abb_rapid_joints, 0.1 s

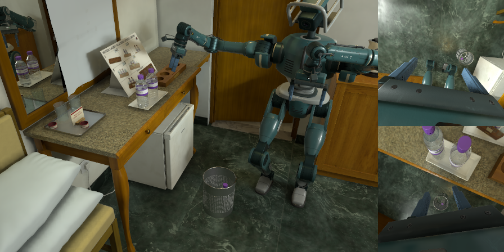R joints 132 96 -103 91 -105 102 -142, 356 -628 973, 26 -21 -94, -73 -68 -4, 55. L joints 115 23 -95 84 112 -97 62, 474 81 996, 0 0 -100, 0 -100 0, 110. Torso joints 262. Base. Camera 1710 196 1580, -75 -40 -53, -47 88 0
T_ROB_R: MoveAbsJ [132.2,96.3,-102.8,91.5,-105.2,102.5,-142.2], vmax, fine, tool0;
T_ROB_R: g_MoveTo 54.7;
T_ROB_L: MoveAbsJ [114.9,23.3,-94.7,84.3,112.3,-97.4,61.6], vmax, fine, tool0;
T_ROB_L: g_MoveTo 110.0;
Set_torso [261.6];
Set_base [0.0,0.0,0.0];

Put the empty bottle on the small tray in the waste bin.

T_ROB_R: MoveAbsJ [130.1,91.4,-100.7,76.7,-109.5,100.9,-147.1], vmax, fine, tool0;
Set_base [0.1,0.2,0.0];
